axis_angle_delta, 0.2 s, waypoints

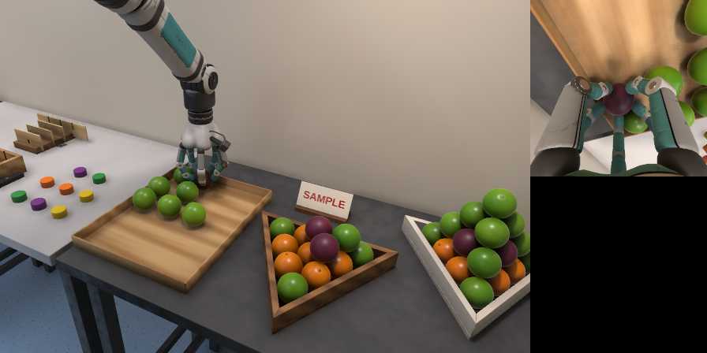R 656 315 898, 0 0 -100, -61 79 0, 44, tips 0 -29 146, 29 -9 146, 17 24 146, -18 25 146, -28 -9 146. Base. Camera 194 -467 1404, 57 66 -49, 77 -64 4

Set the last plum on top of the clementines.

position: -0.5 -2.2 4.0; gripper: 2.9; thumb: 0.0 1.1 -0.5; index: -1.5 0.4 -0.7; middle: -0.8 -1.1 -0.6; ring: 0.9 -1.3 -0.6; little: 1.3 0.4 -0.6
base: 0.1 0.0 0.0
